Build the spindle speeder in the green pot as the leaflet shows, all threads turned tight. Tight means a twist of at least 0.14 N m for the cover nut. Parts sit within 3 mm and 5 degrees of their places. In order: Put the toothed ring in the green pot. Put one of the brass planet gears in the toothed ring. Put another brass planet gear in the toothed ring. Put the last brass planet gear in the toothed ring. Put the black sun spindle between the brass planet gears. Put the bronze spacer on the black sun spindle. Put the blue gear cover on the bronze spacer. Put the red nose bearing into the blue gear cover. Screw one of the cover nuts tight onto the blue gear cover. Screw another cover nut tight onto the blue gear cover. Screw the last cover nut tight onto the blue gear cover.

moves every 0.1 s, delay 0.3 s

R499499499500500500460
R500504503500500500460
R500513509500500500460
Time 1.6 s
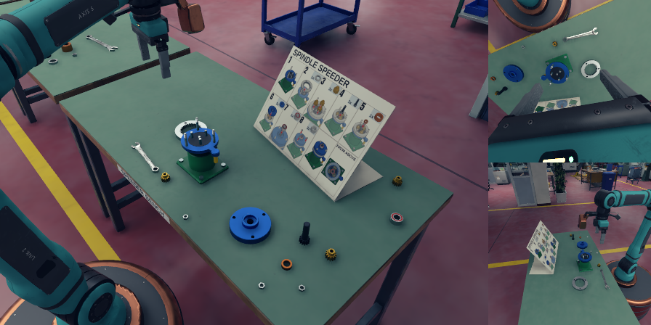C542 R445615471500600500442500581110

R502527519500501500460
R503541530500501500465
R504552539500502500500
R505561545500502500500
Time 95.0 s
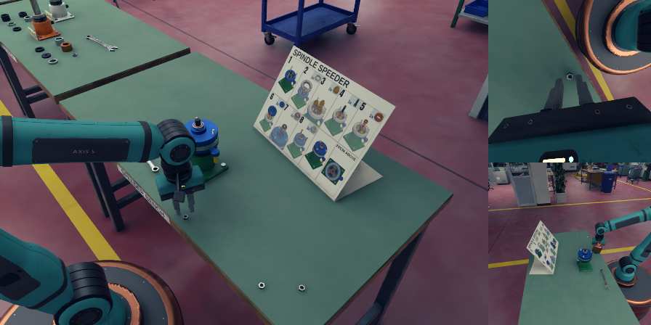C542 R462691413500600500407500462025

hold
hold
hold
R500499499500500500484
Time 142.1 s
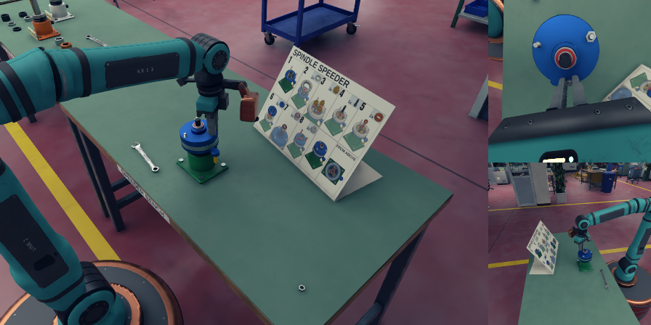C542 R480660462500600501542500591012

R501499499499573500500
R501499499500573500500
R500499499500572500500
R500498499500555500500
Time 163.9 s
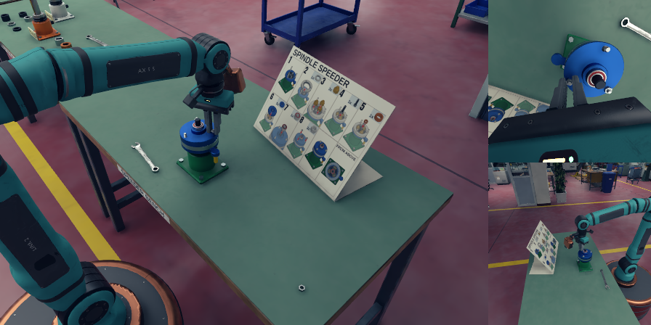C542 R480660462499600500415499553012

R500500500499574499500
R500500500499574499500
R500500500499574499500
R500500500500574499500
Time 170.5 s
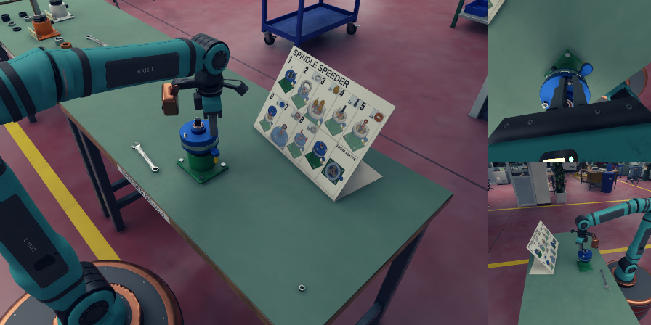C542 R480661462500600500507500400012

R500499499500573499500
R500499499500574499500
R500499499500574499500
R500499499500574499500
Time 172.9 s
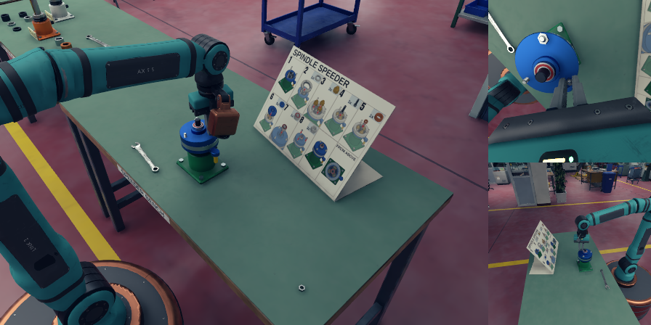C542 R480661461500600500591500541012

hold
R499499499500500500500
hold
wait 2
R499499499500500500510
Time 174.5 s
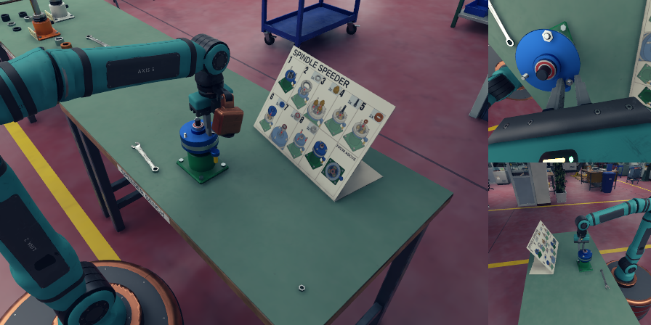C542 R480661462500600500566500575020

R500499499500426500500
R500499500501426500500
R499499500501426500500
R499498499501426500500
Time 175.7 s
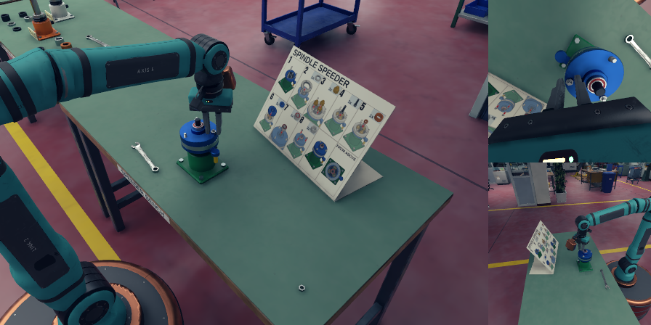C542 R480661462501600500402500479020

R499499500500426500500
R499499499500433500500
R500499499500454500500
hold
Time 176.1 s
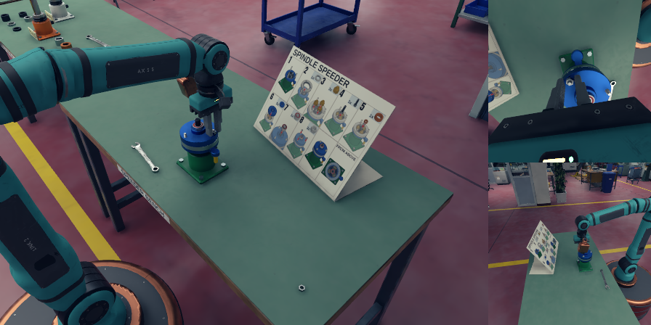C542 R480661462500600500450500413020

hold
hold
hold
R499499499500500500480
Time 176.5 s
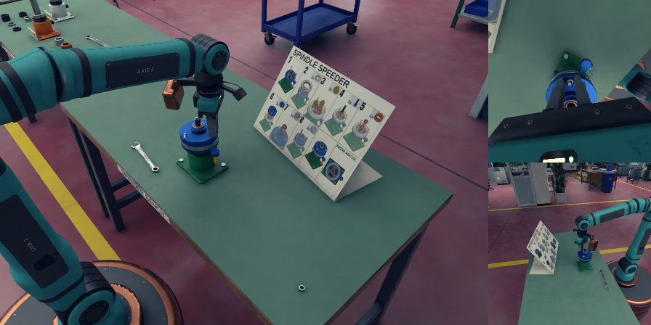C542 R480661462500600500488500401020

hold
hold
hold
hold
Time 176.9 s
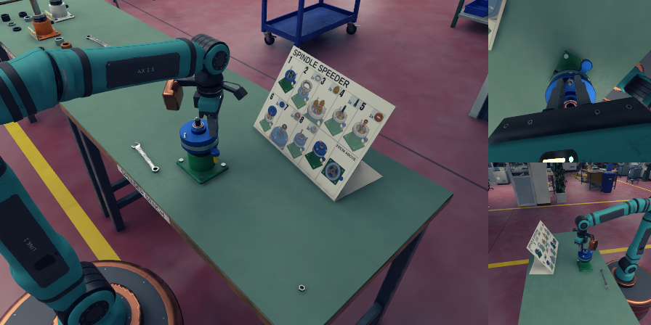C542 R480661462500600500488500401012

R499499500500516500500
R499499500500539500500
R499499500500559500500
R499499500500569500500
R499499500500572500500
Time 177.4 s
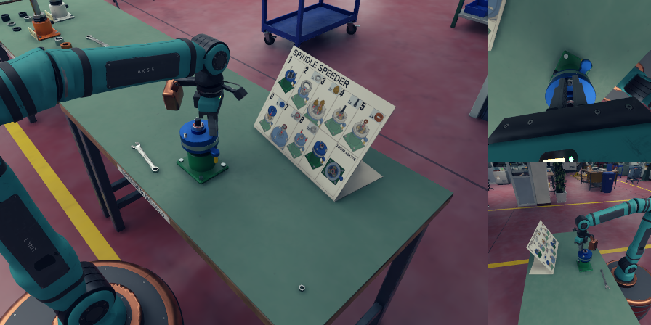C542 R480661461500600500480500402012

R499499500500573500500
R499499500500573499500
R499499499500495500500
hold
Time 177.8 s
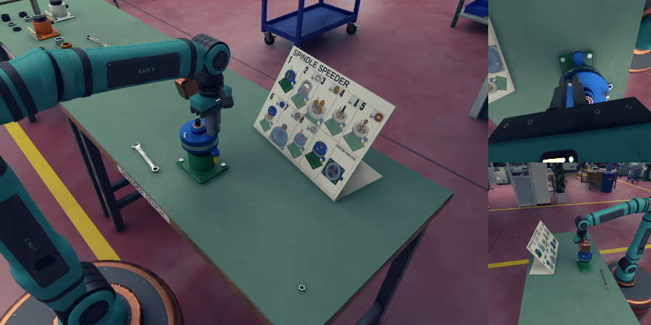C542 R480661461500600499418499442012

hold
hold
hold
R499499499500504500500
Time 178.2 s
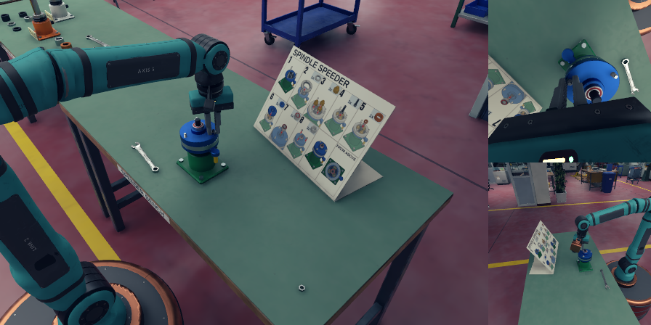C542 R480661461500600499409500459012

R500499500500512500500
R500499500500516500500
R500499500501516500500
R500499500501512500500
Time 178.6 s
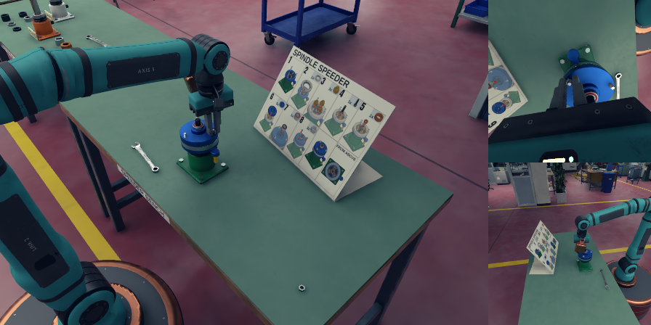C542 R480661461500600499413499450012

hold
hold
hold
hold
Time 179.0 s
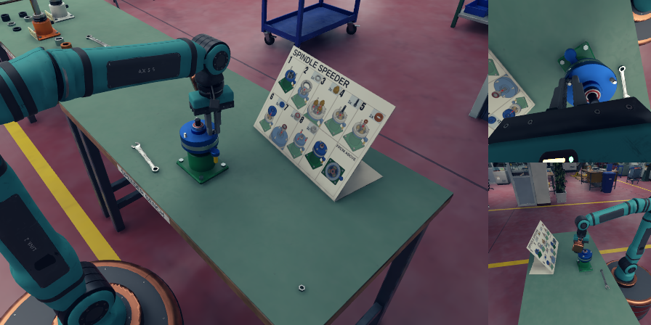C542 R480661461499600500407499463012

R500499499500502499510
hold
hold
hold
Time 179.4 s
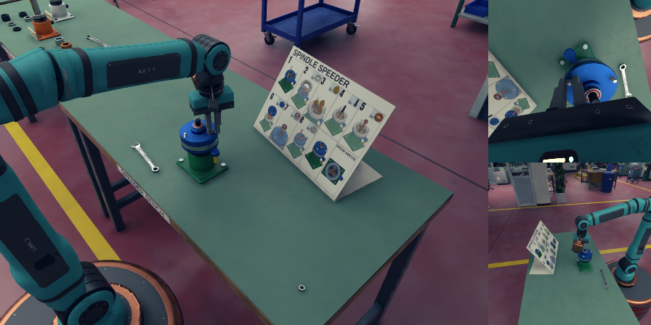C542 R480661461499600500407499464018

R499493499
R499482499
R505477489500498500500
R515478470500496500500
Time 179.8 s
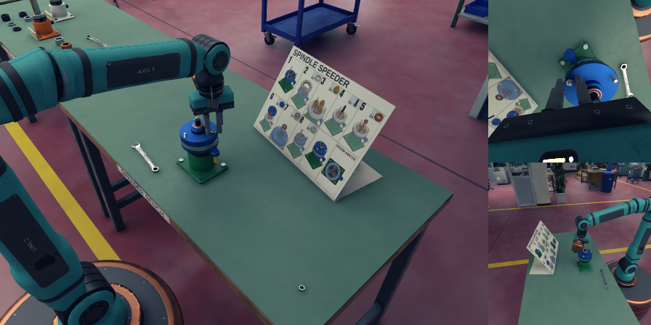C542 R480660461500600500406500465022

R526489450500493500500
R533501436500491500500
R537513429500489500500
R538519426500487500500
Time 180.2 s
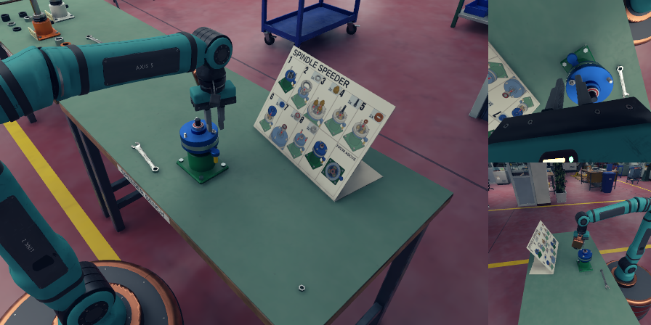C542 R486654452500600500408500461022

R539522425500486500500
R539522425499485499500
R539523425499485499500
R539523425499484499500
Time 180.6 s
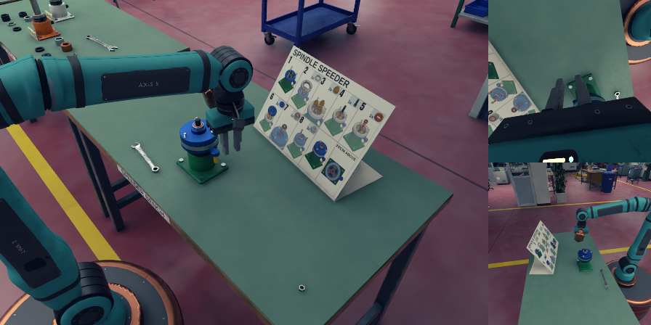C542 R498660428499600501415500448022

R539523424499484500500
R539523424499484500500
R539523424499485500500
R539523425499485499500
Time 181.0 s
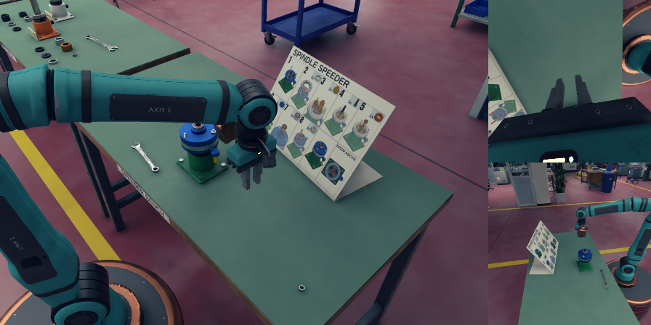C542 R510667408499600501424500435022

R538524425499486499500
R538525426499488499500
R535527432498490499500
R530529441498492499500
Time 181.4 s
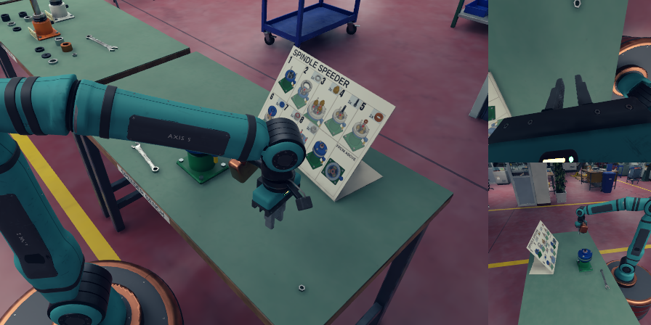C542 R523674384499600501436500423022

R522529456499494500500
R513527473
R506521487
hold
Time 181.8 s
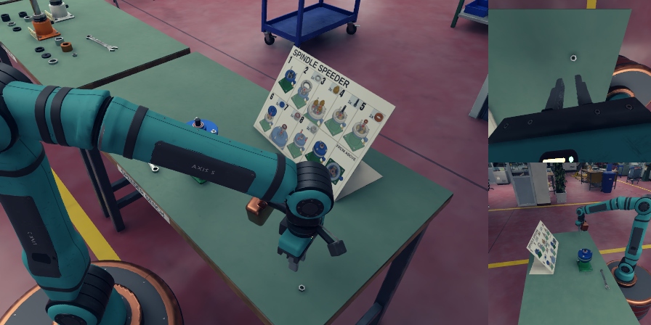C542 R534685363499600501444500417022

hold
hold
hold
hold
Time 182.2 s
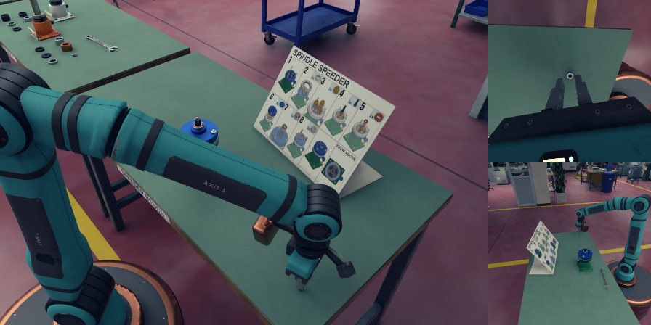C542 R535689360499600500445500417022

R499507500499500499503
R498514500
R498519500
R498517500500501500500
R498511500
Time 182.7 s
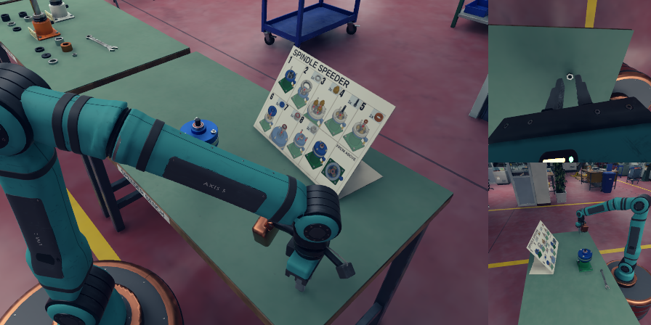C542 R535692360500600499445499417025

hold
hold
R499499500
hold
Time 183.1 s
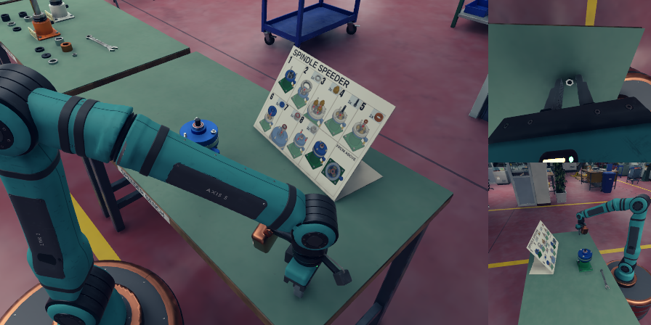C542 R535696360500600500444499417025

hold
R499498500500500500483
hold
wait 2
R499494501
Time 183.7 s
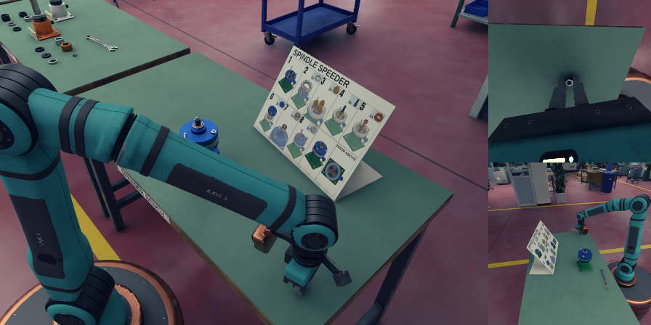C542 R535696360500600500444499417012

R498484502500499500500
R492473510500497500500
R482465523500495500500
R470463538500492499500
R461465550500489499500
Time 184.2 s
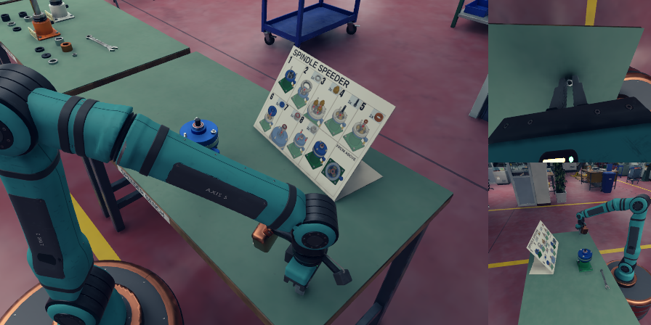C542 R534692361500600500445499416012

R455469557500487500500
R453473561501485500500
R452474563501483501500
R451475563501482501500
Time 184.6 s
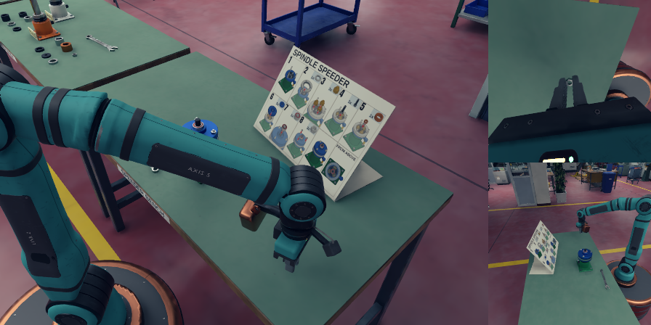C542 R525682373500600499453499412012

R451475563501482501500
R451475563501481500500
R450475563501481500500
R450475563501480500500
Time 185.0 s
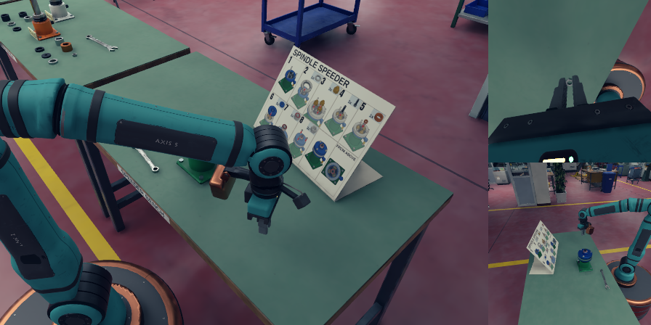C542 R510674393500600499470499405012

R451475563501481501500
R451475564501481501500
R452475564501482501500
R451475564501483501500
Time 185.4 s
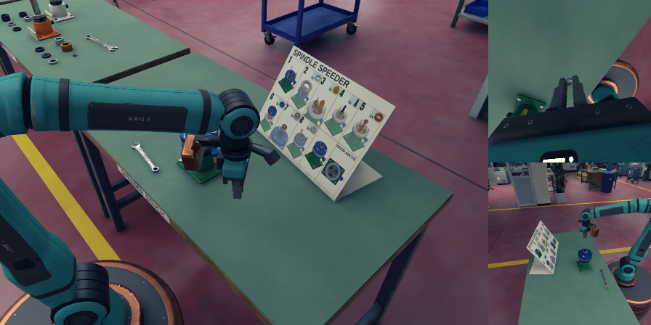C542 R494666413501600499491499400012

R451475563501484501500
R452476563501485501500
R455482559501488500500
R459490553501490500500
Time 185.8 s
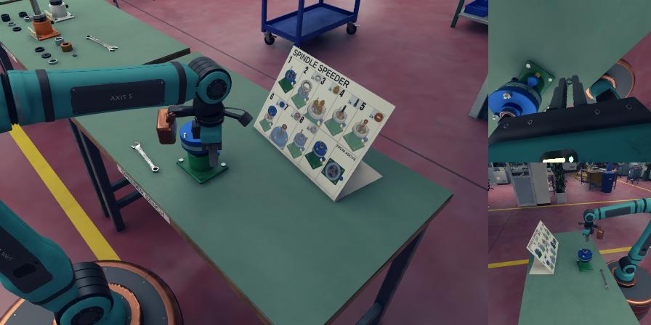C542 R479658434501600499510499401012

R468499541
R479509526501496501500
R489511514
R496509506
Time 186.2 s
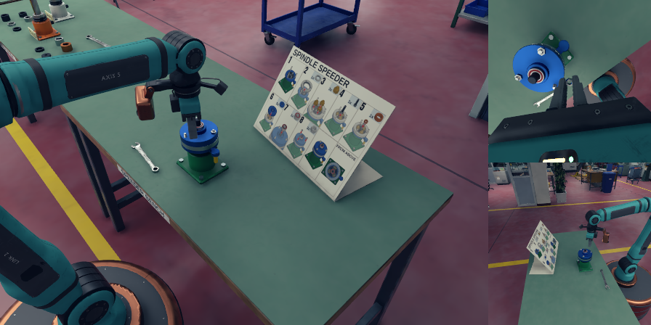C542 R463653454501600499524499403012

hold
hold
hold
R499499499
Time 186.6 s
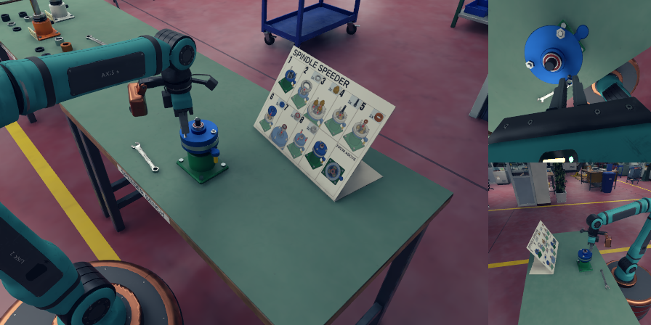C542 R461656458500600500526500403012

hold
R499501499
R499503499500499500500
R500504499
R500504499
R500504499
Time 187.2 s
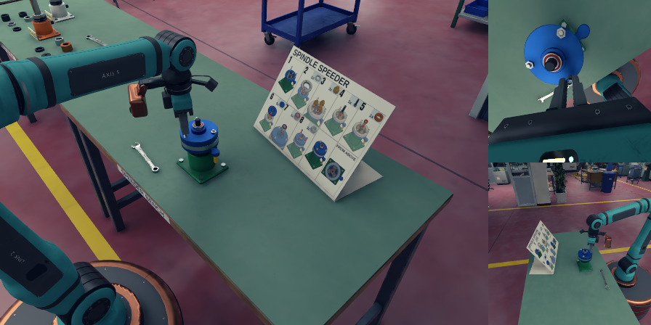C542 R461657458500600500526500404012

R499505499
R499504499
R499505499500504500500
R499502499500523500500
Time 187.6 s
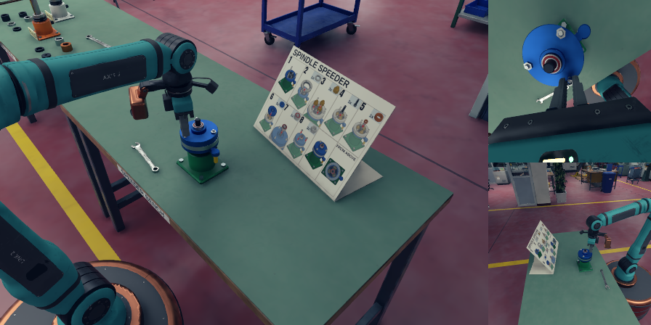C542 R461658457500600500527500404012

R499501499500545500500
R499499499500562500500
R499499499500570500500
R499499499500572500500
